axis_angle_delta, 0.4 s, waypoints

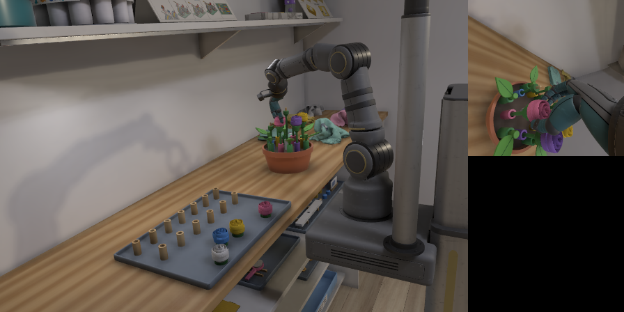R 441 -265 211, -18 -15 -97, 65 -76 -1, 36, tips 13 14 104, 20 63 105, 5 63 105. Base. Camera -167 1029 524, 51 -81 -30, -85 -51 -8

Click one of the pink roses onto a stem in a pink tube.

position: 0.0 0.1 0.3; gripper: 2.1; thumb: 0.3 3.2 -1.0; index: -0.2 -1.7 -0.4; middle: 0.0 -1.6 -0.5
base: 0.0 0.0 0.0
